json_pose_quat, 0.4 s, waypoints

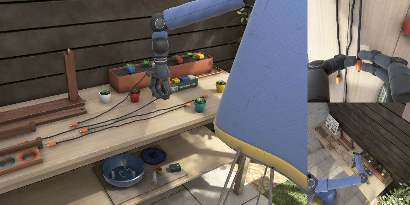R 721 -333 46, -10 4 -99, 97 -22 -11, 4, tips 0 -15 157, 15 8 160, -15 15 159. Base. Camera -83 630 687, 59 -66 -47, -74 -67 2
{"arm": {"position": [0.721, -0.333, 0.046], "rotation": [0.047, -0.782, -0.621, 0.029], "gripper": 0.004, "thumb": [0.000, -0.015, 0.157], "index": [0.015, 0.008, 0.160], "middle": [-0.015, 0.015, 0.159]}, "base": [0.000, 0.000, 0.000]}

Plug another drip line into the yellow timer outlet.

{"arm": {"position": [0.722, -0.338, 0.115], "rotation": [0.025, -0.835, -0.550, 0.001], "gripper": 0.000, "thumb": [0.000, 0.002, 0.146], "index": [0.015, -0.006, 0.150], "middle": [-0.015, 0.002, 0.151]}}
